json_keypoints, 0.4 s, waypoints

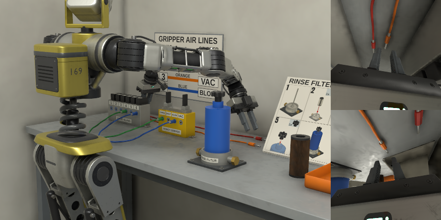R 558 -317 73, -14 -56 -82, 97 -24 0, 29. L 600 330 74, 2 34 -94, -100 7 0, 24. Base. Camera -928 -1358 475, 69 70 -18, 71 -70 0
{"right": {"points": [574.8, -250.3, 171.1, 534.0, -311.3, 73.0, 581.7, -323.3, 72.9]}, "left": {"points": [597.6, 289.6, 187.0, 577.7, 331.9, 74.4, 621.6, 329.0, 74.2]}, "base": [0.0, 0.0, 0.000]}

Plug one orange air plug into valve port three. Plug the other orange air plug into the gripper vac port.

{"right": {"points": [574.8, -249.7, 113.8, 534.4, -310.6, 15.5, 582.1, -322.6, 15.6]}, "left": {"points": [596.5, 288.9, 128.9, 577.4, 330.5, 15.9, 621.3, 327.6, 16.0]}, "base": [-0.2, 0.0, 0.000]}
